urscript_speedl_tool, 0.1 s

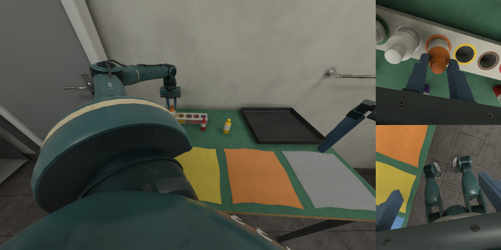R 273 171 89, 0 100 0, 50 0 -87, 110. L -96 416 644, -1 100 0, 100 1 0, 28. Base. Head 60 41. Camera 520, 0 66 75, 100 0 0

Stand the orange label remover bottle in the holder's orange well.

speedl(in_tool([0.000, 0.000, 0.000, 0.00, 0.00, 0.00]), a=5) # right
rq_move(0) # right
speedl(in_tool([0.000, 0.000, 0.000, 0.00, 0.00, 0.00]), a=5) # left
rq_move(182) # left
set_base([0.000, 0.000, 0.00])
set_head([0.00, 0.00])
